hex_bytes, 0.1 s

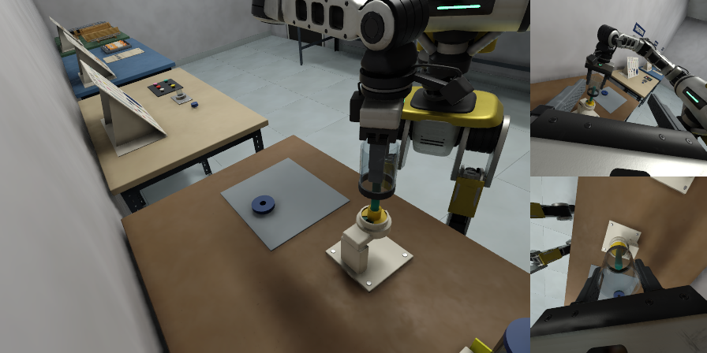R 137 309 397, 0 100 0, -41 0 -91, 57. L 392 160 360, -91 7 40, 39 -13 91, 110. Base. Camera 545, -9 61 79, 99 15 0

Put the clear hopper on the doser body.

802800888800800800928800800800800800800000800800800
